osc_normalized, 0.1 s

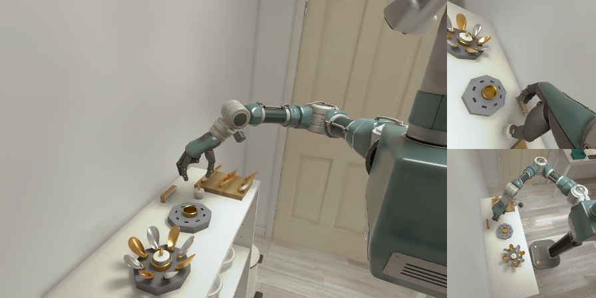R 559 -161 108, 9 -6 -99, 75 67 3, 55, tips 15 12 125, 24 82 125, 6 82 125, -10 41 64, -22 40 58. Camera 192 500 490, 37 -86 -36, -91 -41 6

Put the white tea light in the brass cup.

[0.017, -0.075, -0.050, 0.035, 0.025, -0.177, -0.15, 0.000, 0.000, 0.000, 0.000, 0.000, 0.000, 0.000, 0.000, 0.000, 0.000, 0.000, 0.000, 0.000, 0.000, 0.000]
